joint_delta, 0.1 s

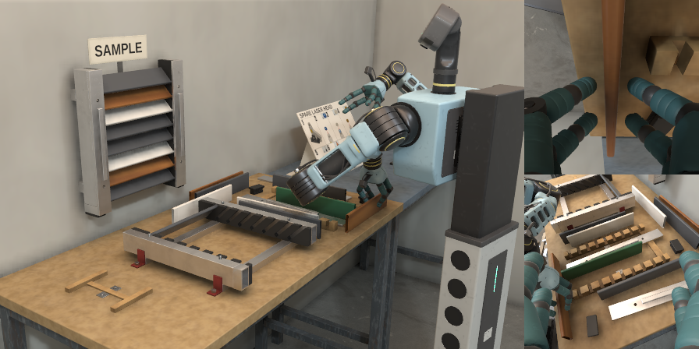R joints 44 47 -16 103 113 -87 56, 468 -151 322, 5 88 -48, 98 -13 -13, 112, tips 19 -66 131, 19 66 131, -19 66 131, -19 -66 131. L joints 45 23 -76 126 47 -90 -75, 289 -49 51, 7 -31 -95, 97 23 0, 25, tips 19 21 131, 19 -20 131, -19 -21 131, -19 21 131. Torso joints 698. Base. Camera -804 1476 694, 70 -65 -29, -68 -74 1

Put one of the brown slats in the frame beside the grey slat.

L497502496497495506498501t500500500i500500500m500500500r500500500
